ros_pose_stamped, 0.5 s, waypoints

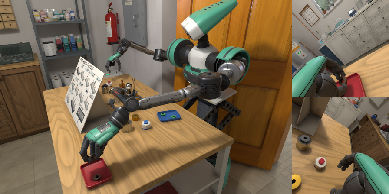R 450 -511 103, 1 0 -100, 95 -31 0, 54, tips 15 12 124, 23 82 126, 7 81 125, -10 40 66, -21 39 59. L 833 276 62, 32 4 -95, -94 -15 -32, 17, tips 15 -29 124, 24 -62 125, 7 -61 125, -11 -42 56, -22 -42 51. Base. Camera 904 801 519, -43 -79 -43, -87 49 -3
right_pose: {position: {x: 0.4497, y: -0.5110, z: 0.1033}, orientation: {x: -0.809, y: -0.588, z: -0.004, w: 0.000}}
right_gripper: {position: 0.0544}
right_thumb: {thumb_x: 0.0150, thumb_y: 0.0118, thumb_z: 0.1245}
right_index: {index_x: 0.0234, index_y: 0.0815, index_z: 0.1256}
right_middle: {middle_x: 0.0067, middle_y: 0.0810, middle_z: 0.1255}
right_ring: {ring_x: -0.0097, ring_y: 0.0405, ring_z: 0.0659}
right_little: {little_x: -0.0213, little_y: 0.0386, little_z: 0.0594}
left_pose: {position: {x: 0.8331, y: 0.2757, z: 0.0625}, orientation: {x: -0.751, y: 0.640, z: -0.108, w: 0.121}}
left_gripper: {position: 0.0174}
left_thumb: {thumb_x: 0.0146, thumb_y: -0.0291, thumb_z: 0.1240}
left_index: {index_x: 0.0237, index_y: -0.0618, index_z: 0.1254}
left_middle: {middle_x: 0.0066, middle_y: -0.0613, middle_z: 0.1247}
left_ring: {ring_x: -0.0106, ring_y: -0.0425, ring_z: 0.0562}
left_little: {little_x: -0.0222, little_y: -0.0419, little_z: 0.0511}
base: {forward: 0.0000, left: 0.0000, turn_left: 0.000}

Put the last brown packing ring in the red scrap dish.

right_pose: {position: {x: 0.4494, y: -0.5112, z: 0.1033}, orientation: {x: -0.811, y: -0.585, z: -0.004, w: -0.001}}
right_gripper: {position: 0.0543}
right_thumb: {thumb_x: 0.0153, thumb_y: 0.0117, thumb_z: 0.1245}
right_index: {index_x: 0.0243, index_y: 0.0817, index_z: 0.1257}
right_middle: {middle_x: 0.0068, middle_y: 0.0811, middle_z: 0.1255}
right_ring: {ring_x: -0.0098, ring_y: 0.0404, ring_z: 0.0660}
right_little: {little_x: -0.0208, little_y: 0.0388, little_z: 0.0589}
left_pose: {position: {x: 0.8355, y: 0.2767, z: 0.0620}, orientation: {x: -0.751, y: 0.639, z: -0.111, w: 0.124}}
left_gripper: {position: 0.0035}
left_thumb: {thumb_x: 0.0156, thumb_y: -0.0341, thumb_z: 0.1230}
left_index: {index_x: 0.0237, index_y: -0.0578, index_z: 0.1244}
left_middle: {middle_x: 0.0065, middle_y: -0.0601, middle_z: 0.1240}
left_ring: {ring_x: -0.0106, ring_y: -0.0425, ring_z: 0.0572}
left_little: {little_x: -0.0212, little_y: -0.0409, little_z: 0.0521}
base: {forward: 0.0000, left: -0.0002, turn_left: 0.000}
